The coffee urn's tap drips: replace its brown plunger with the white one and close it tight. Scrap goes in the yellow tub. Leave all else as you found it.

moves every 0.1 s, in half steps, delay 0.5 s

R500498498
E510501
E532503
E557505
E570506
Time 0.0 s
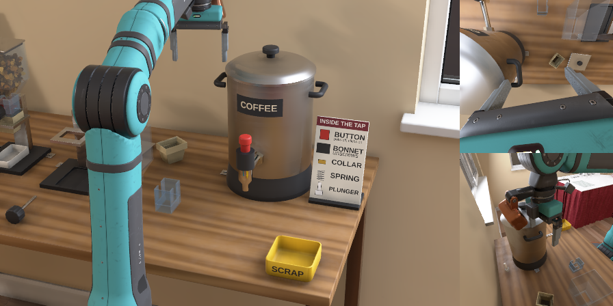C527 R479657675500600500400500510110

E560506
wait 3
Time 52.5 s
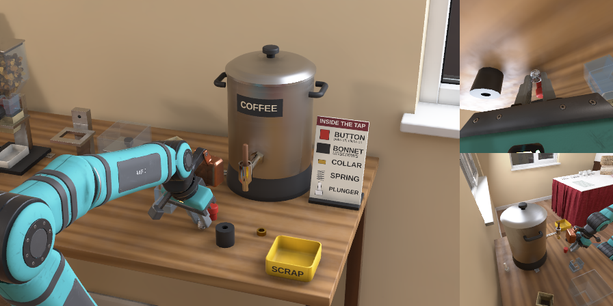C527 R480733611526589537419500558019

R499496498
R500488497
R502472499
R503448500
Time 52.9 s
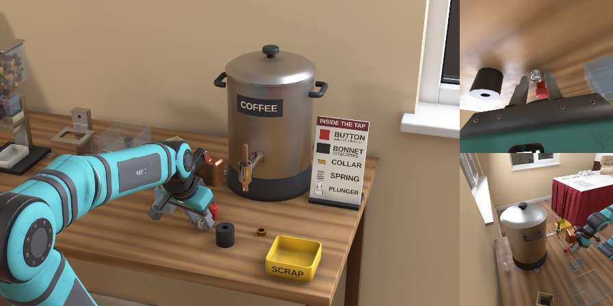C527 R480733611526589537419500558033

R504422502
R512400503
R523388505
R537386510
R546388513500500500497
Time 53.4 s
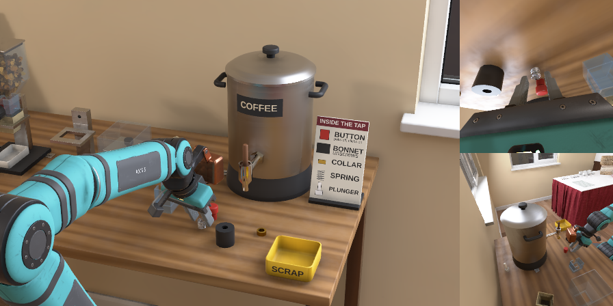C527 R481730610526589537419500558033

R556392517
R560394516
R563394516
R563400516
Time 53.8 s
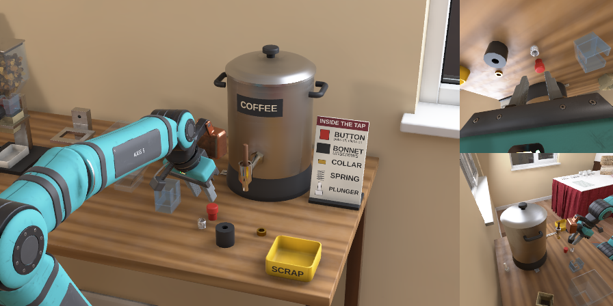C527 R483712611526589537419500558033

R558416515
R549442514
R539480509
R529516506
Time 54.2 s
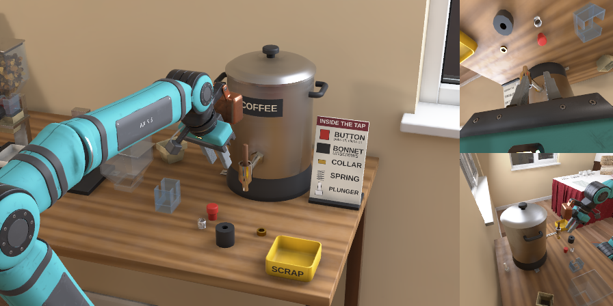C527 R493693614526589537419499558030

R517544503
R507558500
R502552499
R499540498
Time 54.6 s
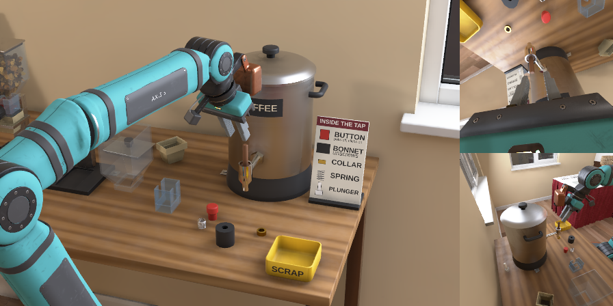C527 R503679617526589537419499558030

R499520498
hold
hold
hold
